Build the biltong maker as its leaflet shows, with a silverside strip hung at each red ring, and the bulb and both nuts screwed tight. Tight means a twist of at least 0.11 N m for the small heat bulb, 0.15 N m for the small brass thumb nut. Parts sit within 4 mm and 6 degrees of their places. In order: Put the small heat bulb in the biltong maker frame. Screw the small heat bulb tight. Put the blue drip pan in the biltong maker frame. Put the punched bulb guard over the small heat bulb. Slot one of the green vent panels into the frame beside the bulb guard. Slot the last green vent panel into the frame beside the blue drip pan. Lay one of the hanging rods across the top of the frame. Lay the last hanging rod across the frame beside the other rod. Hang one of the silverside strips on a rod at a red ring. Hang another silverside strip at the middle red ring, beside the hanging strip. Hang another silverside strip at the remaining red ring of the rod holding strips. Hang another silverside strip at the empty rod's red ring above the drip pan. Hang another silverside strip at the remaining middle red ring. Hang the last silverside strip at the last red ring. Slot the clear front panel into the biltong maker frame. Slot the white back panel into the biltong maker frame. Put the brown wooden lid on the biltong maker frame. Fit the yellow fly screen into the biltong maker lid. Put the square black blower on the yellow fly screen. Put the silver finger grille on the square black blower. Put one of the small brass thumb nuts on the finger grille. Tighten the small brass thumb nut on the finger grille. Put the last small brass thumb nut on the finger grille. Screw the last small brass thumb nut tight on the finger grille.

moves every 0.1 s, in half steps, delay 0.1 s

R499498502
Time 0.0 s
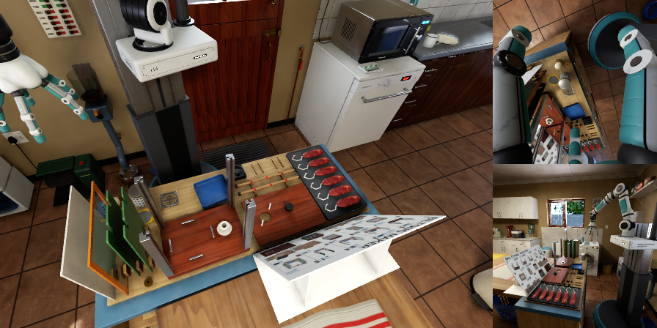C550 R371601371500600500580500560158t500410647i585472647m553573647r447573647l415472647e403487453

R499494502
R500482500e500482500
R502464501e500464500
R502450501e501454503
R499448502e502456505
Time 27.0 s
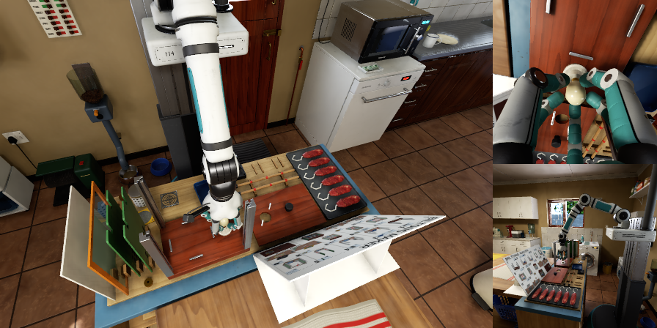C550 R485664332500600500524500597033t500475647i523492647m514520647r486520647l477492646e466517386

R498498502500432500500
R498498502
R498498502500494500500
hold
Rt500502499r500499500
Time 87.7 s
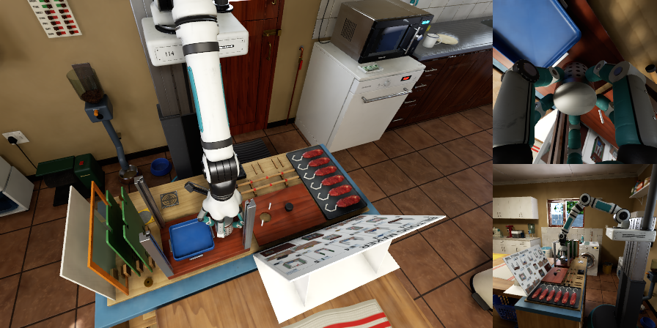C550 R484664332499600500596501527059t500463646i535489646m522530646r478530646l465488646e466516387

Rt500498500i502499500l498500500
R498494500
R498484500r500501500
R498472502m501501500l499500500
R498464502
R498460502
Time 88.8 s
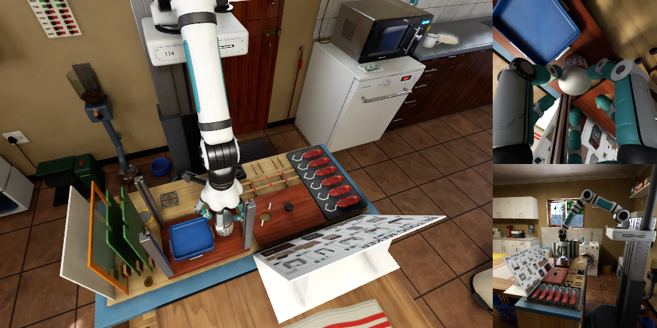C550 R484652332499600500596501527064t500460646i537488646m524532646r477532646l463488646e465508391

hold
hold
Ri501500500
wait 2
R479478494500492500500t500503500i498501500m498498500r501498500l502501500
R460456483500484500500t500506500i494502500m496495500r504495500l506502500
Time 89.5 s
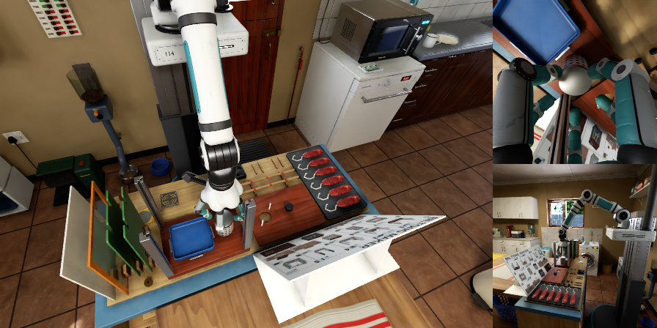C550 R484652332499600500596501527063t500461646i538488646m524532646r477532646l463488646e465508391

R444438476500478500500t500509500i491503500m494493500r505492500l509503500
R437432473500474500500t500510500i490503500m494491500r506491500l510503500
R433428470500472500500t500501500i498500500m499498500r501498500l502500500
R433428470502472500500t500505498i493502497m495494497r505494497l507502497
R433428472502472500500t500502500i499500500m499499500r501499500l501500500
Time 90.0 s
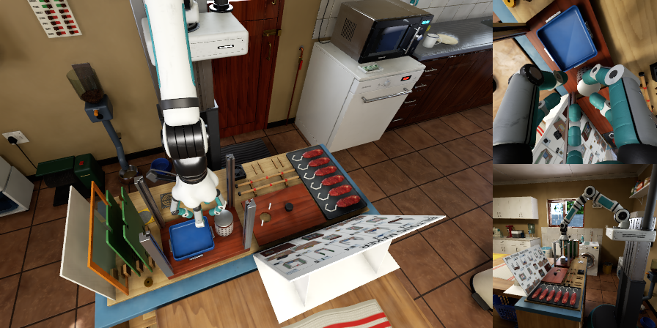C550 R469635325499600500588500548044t500470646i529491646m518524646r482524646l472491646e456500394

R430428474500472500500t500503501i498501501m498498501r502498501l502501501
R426434480500472500500i499500502m499499502l501500502
R421438485500474500500t500501500i499500500m500499500r501499500l501500500
R417444491500476500500t500506498i493502497m495493497r505493497l508502497
R416450497500478500500t500501500i499501500m500499500r500499500l501500500
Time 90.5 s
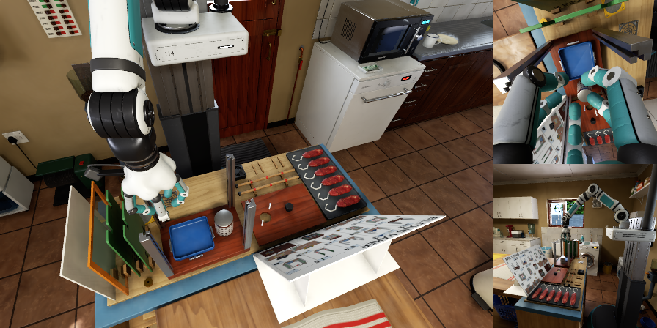C550 R450618319500600500573500569037t500474646i526491646m515521646r485521646l475492646e445492398

R427456502500478500500i500500501
R443462506500478500500
R461472508500480500500
R477482507500482500500
R489490507
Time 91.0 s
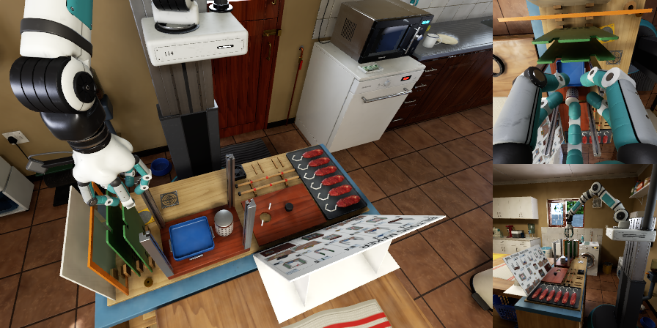C550 R434608319500600500558500582035t500475647i525492646m515521647r485520646l476492646e438487403

R496496504500496502500
hold
R500500502500500500500
R500504502
R490534499
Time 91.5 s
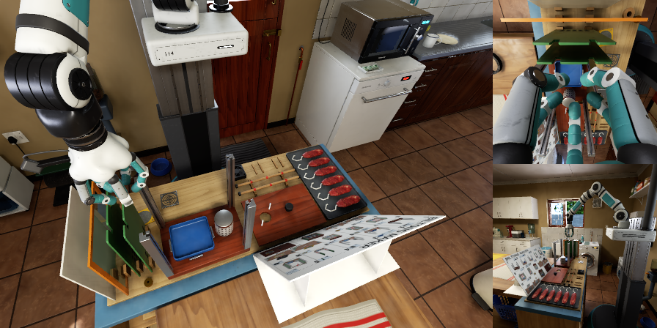C550 R433608320500600500555500584035t500475647i525492646m515521647r485520646l476492646e437487403

R481564494
R481574494
R488564497498500500500
R494546501
R498530504
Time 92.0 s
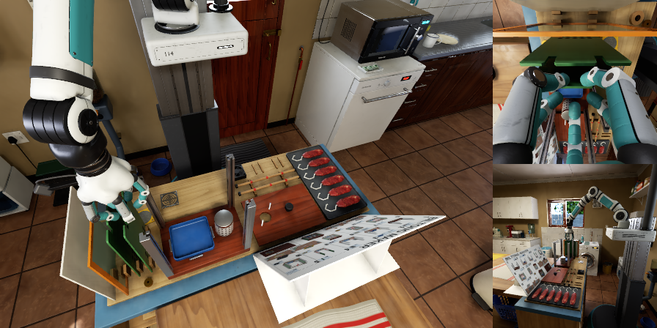C550 R430624318500600500555500584035t500475647i525492646m515521647r485520646l476492646e435494396

R500514504
hold
hold
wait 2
R502498502
hold
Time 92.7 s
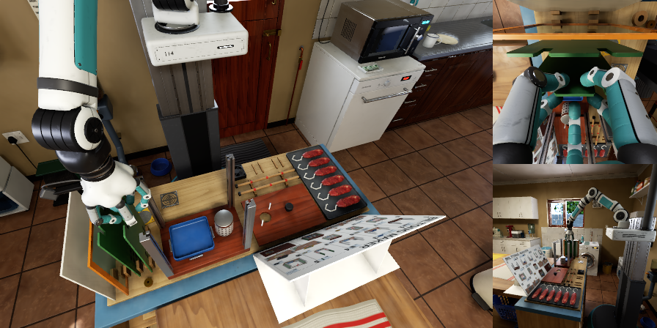C550 R430627318500600500555500584035t500475647i525492646m515521647r485520646l476492646e435496395

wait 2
R498498502t500503500i497501500m498497500r502498500l503501500
R496498502t500505500i496502500m497496500r503496500l504502500
R496498502t500505500i495502500m497496500l504502500
R496498502t500505500i495502500m497496500r503496500l505502500
R496498500t500505500i495501500m497496500r503496500l505501500
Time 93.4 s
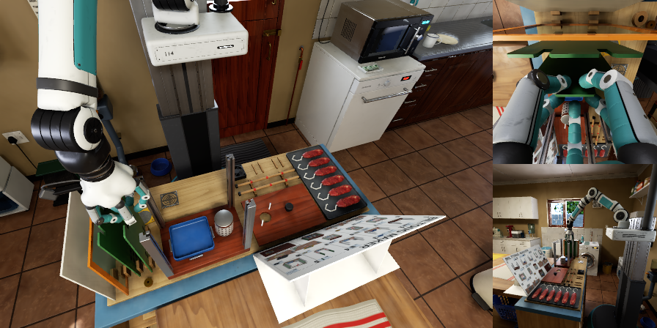C550 R430627318500600500555500584027t500479647i521493647m513518647r487518647l479493647e435496395

R496498500t500505500i495501500m497496500r503496500l505501500
R496498502t500505500i495502500m496495500r503496500l505502500
Ri495502500m496495500r503496500l505502500
R498498502t500500499i495502500m496495500r503496500l506502500
Rt500499499i499500499m496494498r504495499l506501499
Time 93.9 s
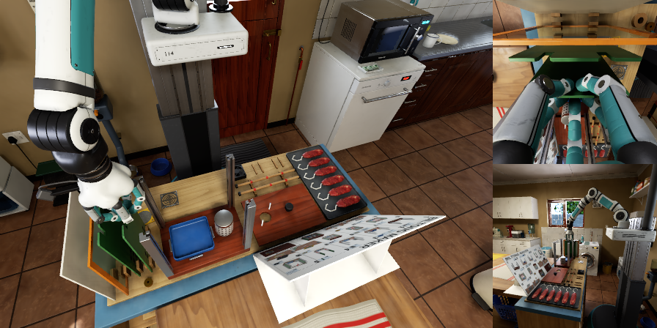C550 R429627318500600500555500584015t500485647i515495647m508513648r491512647l485496647e435497394

Rm496493499r504495500l507501499
Rm496492501r504495500l507501499
Rm495492501r505494502l508502501
R500496502i498502499r505493500l509503500
R500482502500500498500t500511494i485506491m488483485r511485486l517506487
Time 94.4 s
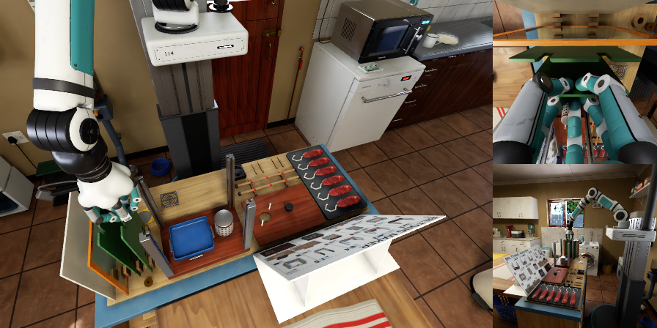C550 R429627318500600500555500584010t500483647i515494647m506509652r493509650l489496650e435497394

R500464502t500520488i473510481m480473472r519475472l529510474
R502438502503502494500t500525483i467513473m476469462r522470463l534513464
R506416505505504492500i469513475m477470465r521472467l533512468
R511400505504504496500t500522485m477469468r521472469l533511470
R517396506i471513476
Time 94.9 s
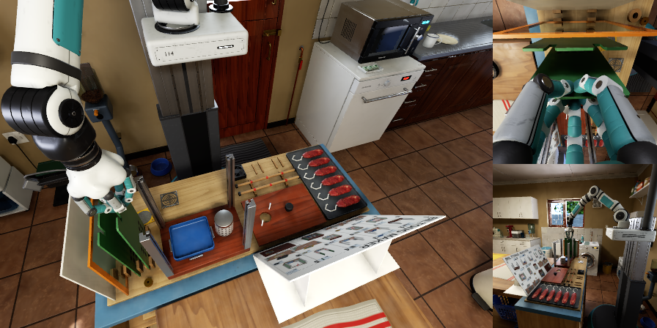C550 R429615318504600502556497583003t500486645i511494645m505506648r495506647l492497647e434492399

R525394507501500506500
R527394509499500508500
R527394509499500510500
R527396509499500510500i472514477l533510470
R527396509499500510500
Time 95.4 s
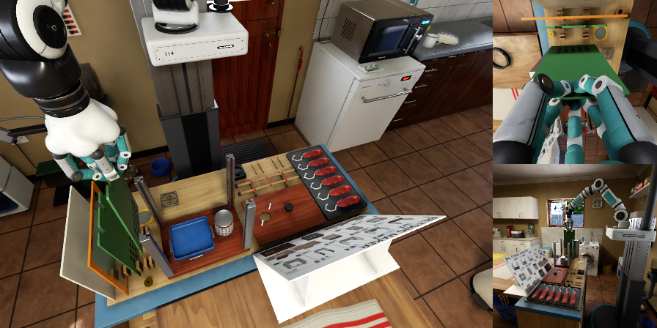C550 R435587319499600502557499582003t500487645i511494645m505506649r495506647l492497647e439481410

R529396509499500508500
R531396510499500508500
R539402512499500506500t500521487l534510469
R557416516
R574438522
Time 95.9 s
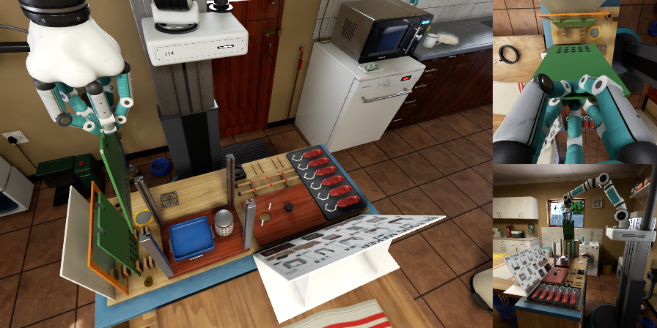C550 R444560321491600500557505582003t500487645i511494645m505506649r495506647l492498647e443474420

R589468530501500494500i473515477m476468467
R595492533501500488500
R597506533502500486500l535509468
R597508533502500486500
R597506531501500488500
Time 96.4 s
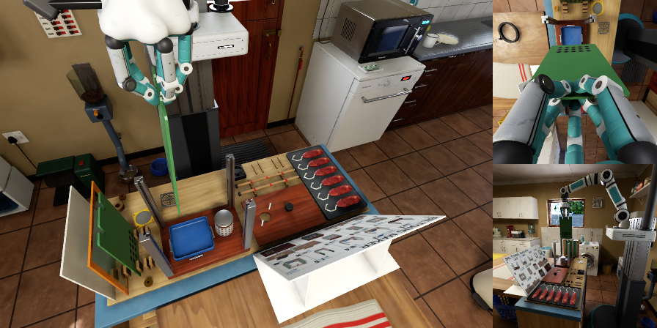C550 R468553328497600500557501582003t500487645i511494645m505506649r495507647l492498647e448472426

R595502531503500490500
R583496527503500492500i474516478m476468466
R570494522503500492500
R551494516
R533496512
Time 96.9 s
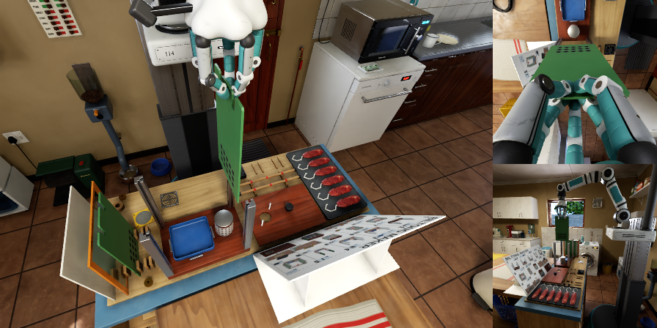C550 R492554335505600502557495582003t500487645i511494645m505506649r495507647l492498647e454472428

R513496506t500520487m476467465l535508468
R502496502500500498500
R496496502
Ri475517478l535508467
hold
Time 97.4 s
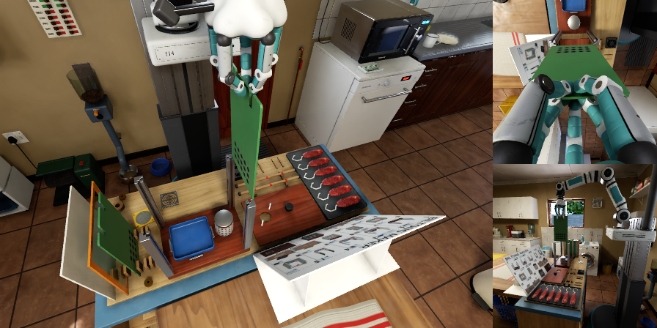C550 R497554337506600503557494582003t500487645i511494645m505506649r495506647l492497647e455472428

hold
hold
hold
R494498501i475518479m476467463
hold
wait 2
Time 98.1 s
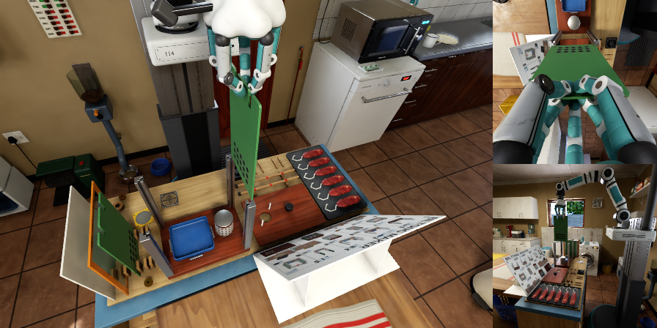C550 R497554337506600503557494582003t500487645i511494645m505506649r495506647l492497647e455472428

R494502501502502500500i476518479l536508466
R492506501504502500500
hold
hold
hold
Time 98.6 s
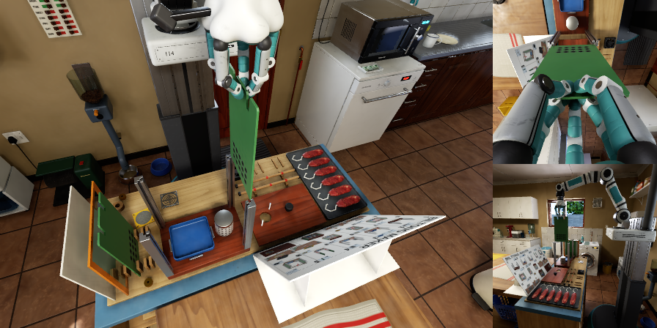C550 R496555336506600505558493581003t500487645i511494645m505506649r495506647l492497647e455472427

Rt499519488i476519480m476466463l536507466
hold
hold
R498500502500498500500
hold
R498502502500498502500
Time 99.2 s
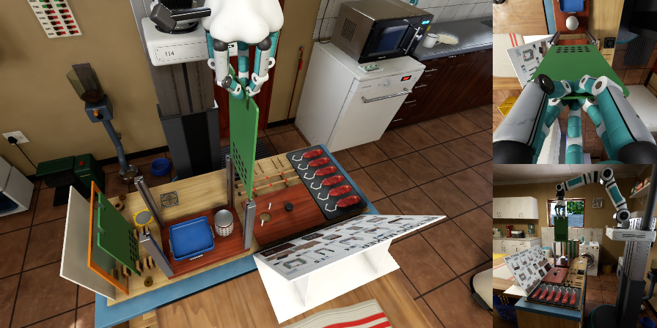C550 R496555337506600505557493582003t500487645i511494646m505506649r495506647l492497647e455472427

R496506502t499519488i477519480m475466462l537507465
R498510502
R498510502
R498508502
R496508504
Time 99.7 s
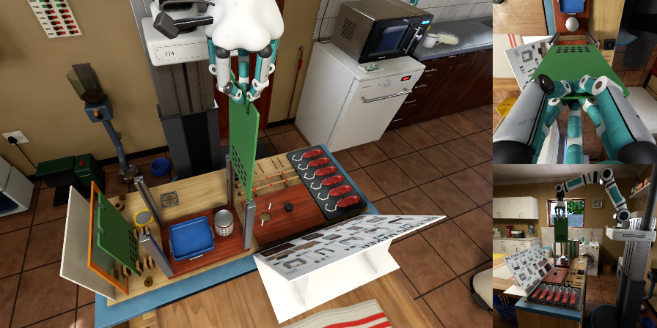C550 R496557336505600505556493582003t500486645i511494646m505506649r495506647l492497647e456473426

R496508504
R496506502
Rt499519488i477520480m475465461
hold
hold
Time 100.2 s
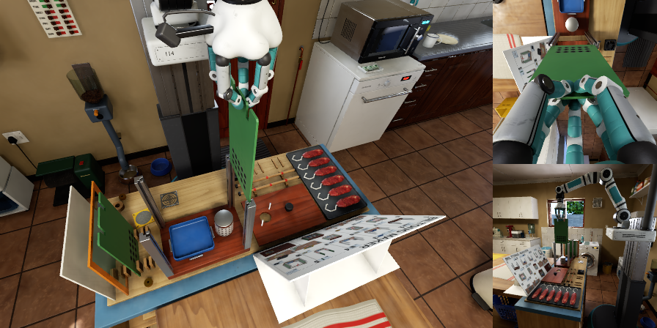C550 R496560336505600505556493582003t500486645i511494646m505506649r495506647l492497647e456473425

R496520504
R498546504
R498572502
R498586502
R496598502t499518489i478521481m475465460l537507464
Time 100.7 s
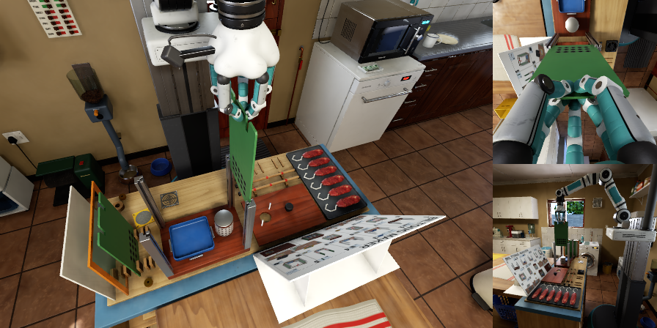C550 R496569337505600505556493582003t500486645i511494646m505506649r495506647l492497647e457474423

R496600502
R496600504
R496600504
R498600502
R498598504
